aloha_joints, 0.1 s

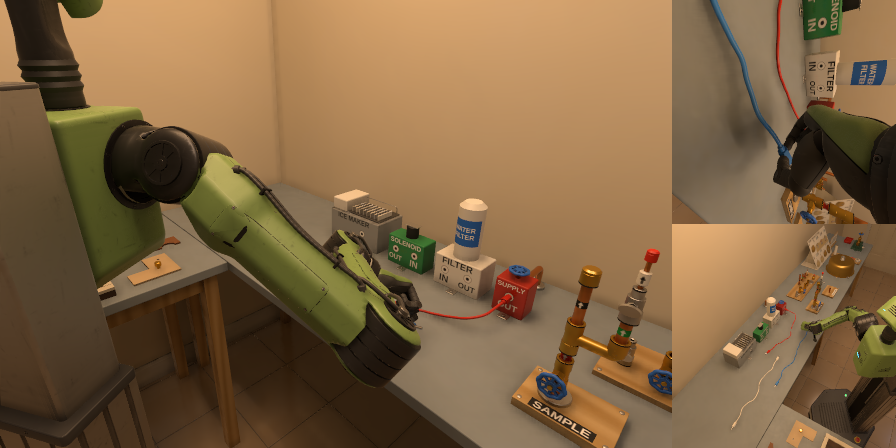R joints -23 54 126 -102 30, 289 -482 50, -44 -59 -67, 88 -44 -19, 3, tips 18 34 106, 18 58 108, 6 45 63, -10 42 56. Torso joints 662. Base. Camera -377 -497 567, 89 24 -40, 26 -97 0
[-0.396, 0.947, 2.197, -1.775, 0.516, 0.03, 0.018, 0.034, 0.106, 0.018, 0.058, 0.108, 0.006, 0.045, 0.063, -0.010, 0.042, 0.056, 0.662, 0.000, 0.000, 0.000]

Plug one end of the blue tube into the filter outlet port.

[-0.318, 0.909, 2.150, -1.781, 0.272, 0.00, 0.019, 0.041, 0.102, 0.019, 0.052, 0.104, 0.006, 0.044, 0.063, -0.010, 0.043, 0.056, 0.662, 0.000, 0.000, 0.000]
